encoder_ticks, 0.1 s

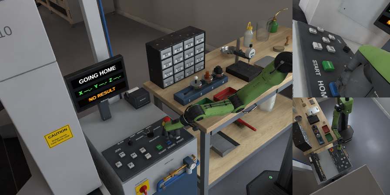R joints 22 29 88 -66 39, 620 -426 913, 25 -11 -96, 76 -60 27, 0, tips 21 45 80, 17 48 125, 6 44 74, -10 40 66. Torso joints 716. Camera 1161 380 1904, -40 -71 -58, -82 56 -12
2300,2379,3052,1297,2493,0,21,45,80,17,48,125,6,44,74,-10,40,66,716

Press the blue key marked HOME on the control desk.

2304,2382,3059,1282,2489,0,22,45,80,18,48,125,6,44,74,-10,40,66,716
